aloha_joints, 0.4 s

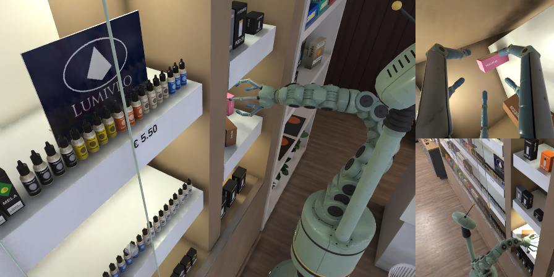R joints -5 -7 21 28 -86 14 -55, 558 -128 1327, 89 -19 -41, 7 96 -28, 110, tips 0 -61 191, 58 -19 192, 36 49 192, -36 49 192, -58 -19 191. Torso joints 108. Camera 73 967 2046, 40 -67 -63, -86 -52 0
[-0.095, -0.113, 0.370, 0.488, -1.508, 0.241, -0.956, 0.60, 0.000, -0.061, 0.191, 0.058, -0.019, 0.192, 0.036, 0.049, 0.192, -0.036, 0.049, 0.192, -0.058, -0.019, 0.191, 0.108]

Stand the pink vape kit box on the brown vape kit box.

[-0.065, -0.105, 0.362, 0.492, -1.523, 0.225, -0.928, 0.61, 0.000, -0.062, 0.191, 0.058, -0.018, 0.192, 0.036, 0.049, 0.192, -0.036, 0.049, 0.192, -0.058, -0.018, 0.191, 0.108]
